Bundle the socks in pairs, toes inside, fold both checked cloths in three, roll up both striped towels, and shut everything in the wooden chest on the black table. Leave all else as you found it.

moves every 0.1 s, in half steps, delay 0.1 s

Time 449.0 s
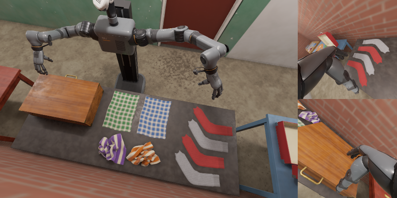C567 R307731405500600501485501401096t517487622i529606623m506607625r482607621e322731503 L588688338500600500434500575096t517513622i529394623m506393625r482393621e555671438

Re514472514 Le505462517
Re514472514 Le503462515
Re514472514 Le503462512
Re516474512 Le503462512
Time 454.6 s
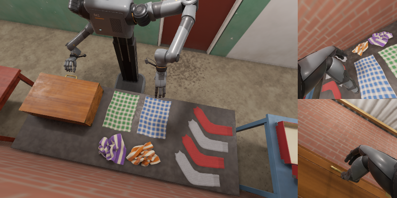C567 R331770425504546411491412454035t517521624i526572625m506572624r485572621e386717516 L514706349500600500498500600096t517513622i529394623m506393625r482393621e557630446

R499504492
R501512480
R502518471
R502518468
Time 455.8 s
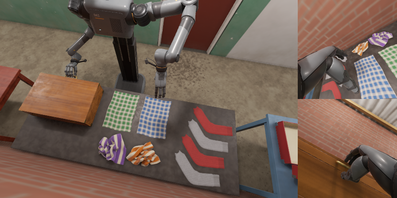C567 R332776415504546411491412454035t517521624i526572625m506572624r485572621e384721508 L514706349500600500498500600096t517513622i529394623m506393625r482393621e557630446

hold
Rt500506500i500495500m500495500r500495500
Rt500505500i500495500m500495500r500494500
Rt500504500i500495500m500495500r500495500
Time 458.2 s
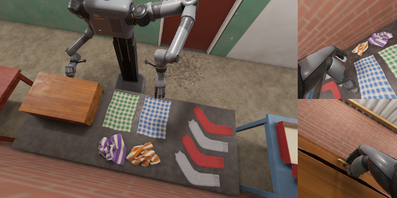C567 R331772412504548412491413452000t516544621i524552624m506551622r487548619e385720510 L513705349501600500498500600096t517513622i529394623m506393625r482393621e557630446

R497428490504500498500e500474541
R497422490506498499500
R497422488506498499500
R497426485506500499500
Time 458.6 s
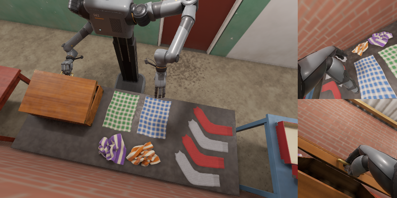C567 R331758410505553415490416447000t516544621i524552624m506551622r487547619e384715518 L513706349501600500498500600096t517513622i529394623m506393625r482393621e557630446

R497426482506500499500
R496428479506500499500m500493496r500498499e468476531
R496430476507500498500
R494430475508500499500
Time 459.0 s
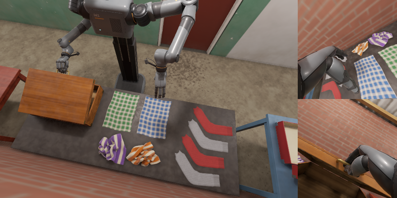C567 R330744405505557418489419443000t516545621i524552623m506551622r487547619e378710525 L513706349500600500498500600096t517513622i529394623m506393625r482393621e557630446

R494434472508498499500t508532481
R494436469508498499500e421460522
R493436467508500499500t508531482e407450518
R495438465508500499500e393436512
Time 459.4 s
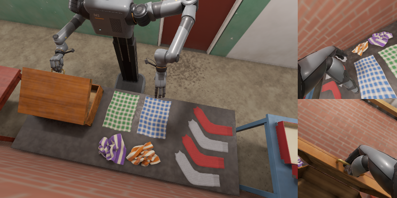C567 R329732398507563422488423437000t516545621i524552623m506551622r487546618e361701530 L514705349500600500498500600096t517513622i529394623m506393625r482393621e557630446

R494440462507500498500e376418501
R494440459506500499500
R494442459508500499500
R495444455508500499500
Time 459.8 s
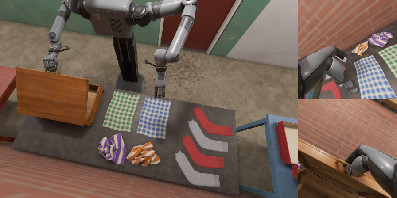C567 R327720390508567426487427433000t516544621i524551623m506551622r487546618e334680527 L513705349501600500498500600096t517513622i529394623m506393625r482393621e557630446

R496446453508500499500e406378438
R495446452508500499500
R497458462507500501500
R502476481
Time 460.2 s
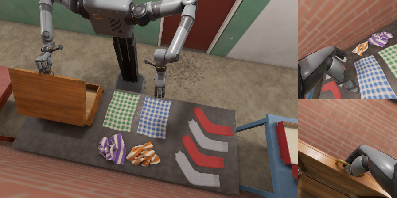C567 R325711381509571430486432428000t516545621i524551623m506551622r487546618e318658513 L513705349501600500498500600096t517513622i529394623m506393625r482393621e557630446

Rt507533480
Ri498480489
R502494501
R499484489502500501500
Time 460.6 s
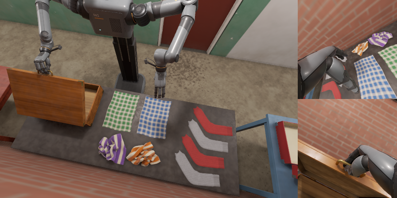C567 R325711380508572431486432428000t515545621i524551623m506551622r488546618e318656512 L513705349501600500498500600096t517513622i529394623m506393625r482393621e557630446

R495466468506500502500
R491454450510500500500
R490452441510498500500e482430427
R492456440508498499500e488454434
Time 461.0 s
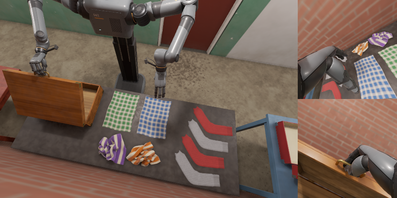C567 R324704371509575435485436424000t515545621i524551623m506551622r488546618e313643500 L513705349501600500498500600096t517513622i529394623m506393625r482393621e557630446

R494470459i498481490e494476457
hold
hold
R497494500
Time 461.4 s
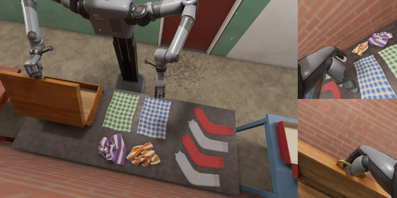C567 R323701366510577436485438423000t515546621i524551623m506552623r488546618e312640495 L513705349501600500498500600096t517513622i529394623m506393625r482393621e557630446

hold
hold
R498494503489500504500
R498492506479500507500
R498492506474500507500
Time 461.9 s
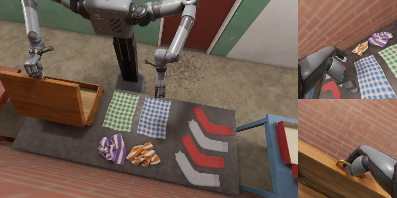C567 R323700366509573433487434426000t515546621i524551623m506552623r488546618e312646497 L514706349500600500498500600096t517513622i529394623m506393625r482393621e557630446

R499492504472500506500
R500488497473500504500
R497484488476500504500
R496478473479500504500
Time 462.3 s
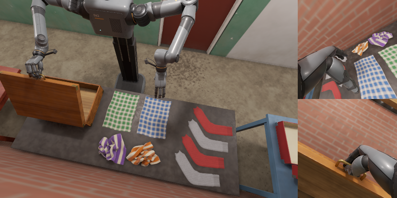C567 R323699364506560420489421440000t515546621i524551623m506552622r488546618e314666502 L513705349501600500498500600096t517513622i529394623m506393625r482393621e557630446

R493472464485500503500
R492468455490500503500
R491468450497500500500
R491468447504500498500
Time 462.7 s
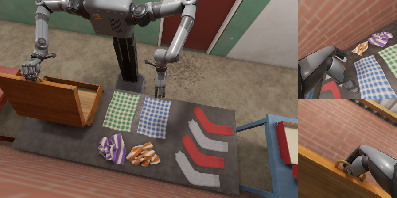C567 R321695355505551414491415448000t515546621i524551623m506552623r488546618e312670494 L513705349501600500498500600096t517513622i529394623m506393625r482393621e557630446

R494470444508500499500
R494474444511500499500
R494476447511498499500
R496482466508500499500
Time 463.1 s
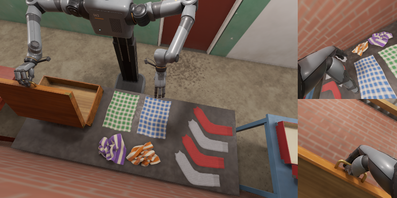C567 R318690343506556418489418443000t515546621i524551623m506552623r488546618e308659480 L513705349501600500498500600096t517513622i529394623m506393625r482393621e557630446

Ri499482491
R504492501502500501500
R505494504
R504494498
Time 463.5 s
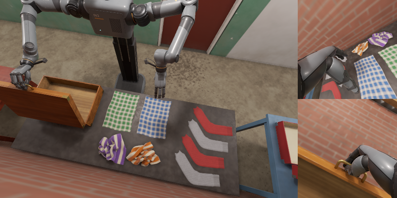C567 R318689340506558419489420441000t515546621i524551624m506552623r488546618e308656478 L513705349501600500498500600096t517513622i529394623m506393625r482393621e557630446

R503490477508500499500
R499486456515498497500
R499484453514498498500
R503488464511498499500
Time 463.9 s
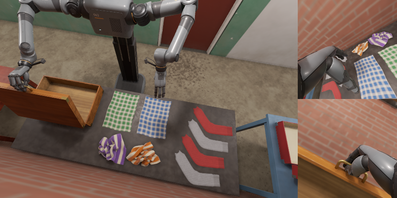C567 R317688334507563423488424436000t515546621i524551623m506552623r488546618e307652470 L513705350501600500498500600096t517513622i529394623m506393625r482393621e557630446

R503490474510500500500m500491496
R502490478508500499500
R500492477508500499500
R501492473510500500500
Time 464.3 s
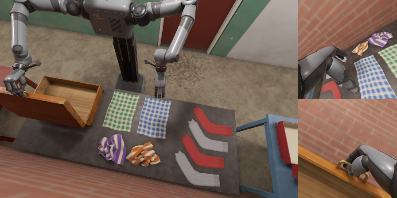C567 R316687328508568427487428432000t515546621i524551623m506552623r488546618e309643462 L513705349501600500498500600096t517513622i529394623m506393625r482393621e557630446

R501492470510500500500
R501492470510500500500
R502494471510500500500
R500494462512500497500
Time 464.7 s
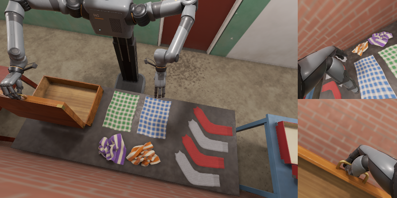C567 R314687322508572431487432428000t515546621i524551623m506552623r488546618e312634453 L513705349501600500498500600096t517513622i529394623m506393625r482393621e557630446

R497496446517500498500
R498494455513500500500
R501494476507500501500
R505496494t508532480
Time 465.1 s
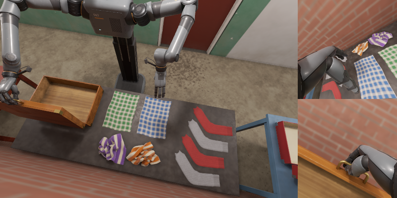C567 R313686314510577437485439422000t515546620i524551623m506552623r488546618e317628443 L513706349501600500498500600096t517513622i529394623m506393625r482393621e557630446

hold
hold
R504498488504500501500
R501498467508500499500
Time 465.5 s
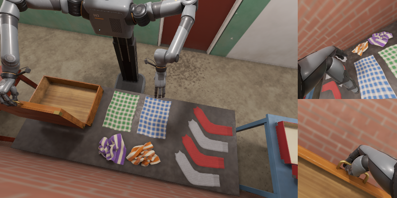C567 R313687314510578438485440422000t515547620i524551624m506552623r488546618e318627441 L513705349501600500498500600096t517513622i529394623m506393625r482393621e557630446

R499500453511498499500
R497502449513498500500
R499502463510500500500
R504500482
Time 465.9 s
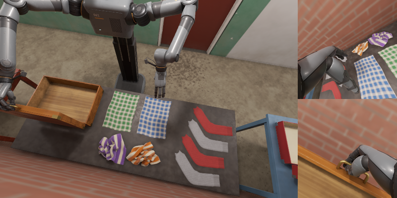C567 R311687305511582444485446417000t514547620i524551624m506552623r488546618e324626431 L513705349501600500498500600096t517513622i529394623m506393625r482393621e557630446

hold
Ri499483491
R506498499
R502500484506500499500
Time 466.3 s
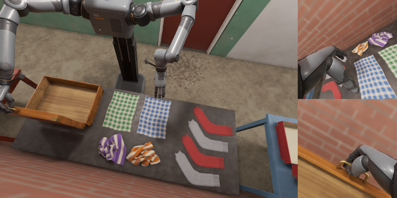C567 R311687304511583445485446417000t514547620i524551624m506552623r488546618e324626430 L513705349501600500498500600096t517513622i529394623m506393625r482393621e557630446

R500504462511500499500
R500504462
R503502480506500499500
R505500494t508532480
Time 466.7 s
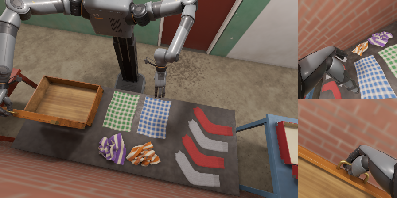C567 R310688299511585449484451414000t514547620i524551623m506552623r488546618e329628423 L513705349501600500498500600096t517513622i529394623m506393625r482393621e557630446

hold
Ri499483492
R504502488503500500500
R501504473506500499500
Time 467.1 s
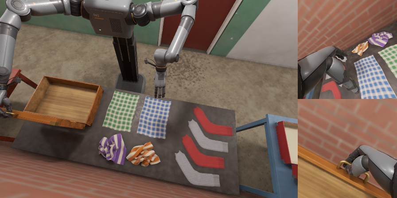C567 R310688298512586450484452414000t515547620i524551624m506552623r488546618e329629422 L513705349501600500498500600096t517513622i529394623m506393625r482393621e557630446

R501506473506500499500
hold
hold
R506500499502498501500
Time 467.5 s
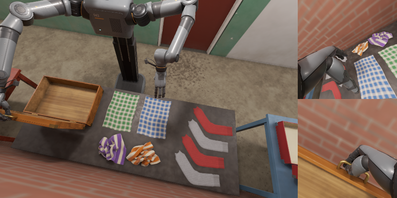C567 R309689294512587452483454413000t514547620i524551624m506552623r488546618e332631419 L513705349501600500498500600096t517513622i529394623m506393625r482393621e557630446

R506500499
hold
Rm500490495
R504502488503500500500e503516487
